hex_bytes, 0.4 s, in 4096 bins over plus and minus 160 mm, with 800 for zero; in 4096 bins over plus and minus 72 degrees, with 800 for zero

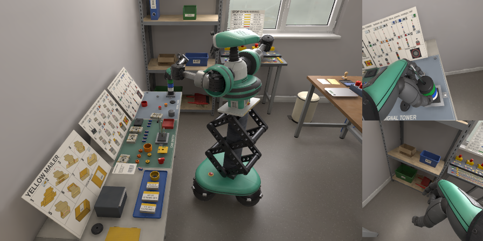R 262 621 2039, -39 92 0, 1 0 100, 43, tips 15 7 124, 15 86 125, 6 44 74, -10 40 66, -21 39 60. L -103 774 1850, -7 94 32, 98 0 22, 42, tips 15 -8 124, 15 -86 126, 6 -44 73, -10 -41 63, -21 -40 57. Base. Camera 942, -1 55 84, 100 1 0

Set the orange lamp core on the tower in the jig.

8008008008008008008F580080080080080080080080080080080080080080080056B7A17138038168039D58017C180080082C8008008027EA80180E8047FD80E7F9800800800
